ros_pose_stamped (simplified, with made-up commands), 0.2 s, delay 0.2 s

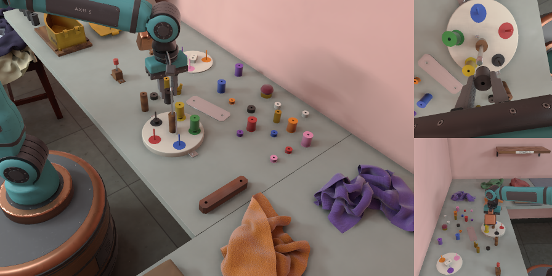R 484 -281 125, 0 0 -100, -99 17 0, 27. Base. Camera 28 -1089 817, 44 58 -69, 82 -58 3
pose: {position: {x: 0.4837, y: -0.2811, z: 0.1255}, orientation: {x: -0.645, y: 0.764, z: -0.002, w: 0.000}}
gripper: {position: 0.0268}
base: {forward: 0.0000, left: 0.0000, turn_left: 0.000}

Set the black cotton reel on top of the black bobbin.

pose: {position: {x: 0.4427, y: -0.2676, z: 0.1034}, orientation: {x: -0.644, y: 0.765, z: 0.001, w: 0.000}}
gripper: {position: 0.0000}
